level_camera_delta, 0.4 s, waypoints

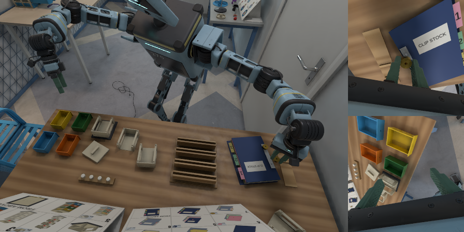R -533 621 675, 16 91 -38, -37 41 83, 100. L 439 695 343, 0 100 0, -82 0 57, 23. Base. Camera 1583, 1 78 63, 100 -2 0

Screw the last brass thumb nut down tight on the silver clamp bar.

R500500500 L500518499500500500477 B500500500
